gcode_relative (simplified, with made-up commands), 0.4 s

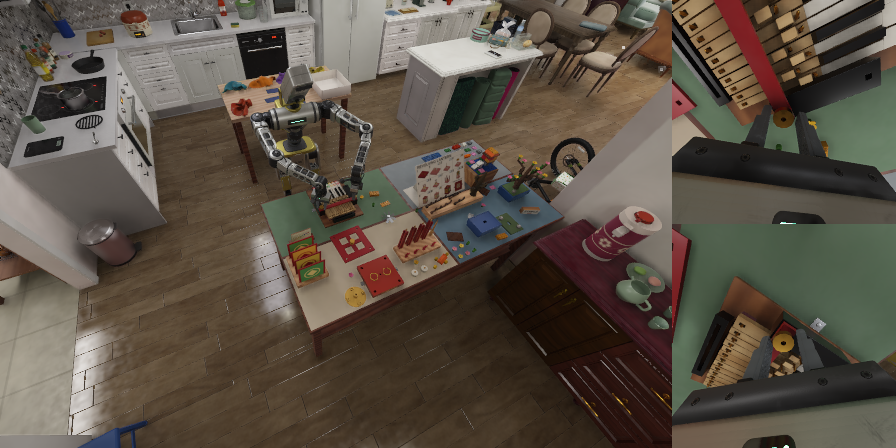R 547 1 84, 0 0 -100, -62 -79 0, 35. L 532 228 85, 0 1 -100, -84 55 0, 35. Base. Camera 1614 -348 1407, -55 23 -80, 36 93 3

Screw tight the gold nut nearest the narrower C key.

T1 G91 G1 X-0.1 Y0.1 Z0.0 A-0.5 B-0.1 C47.6 S34.6
T2 G91 G1 X0.0 Y0.0 Z0.0 A-0.2 B-0.4 C47.6 S35.2
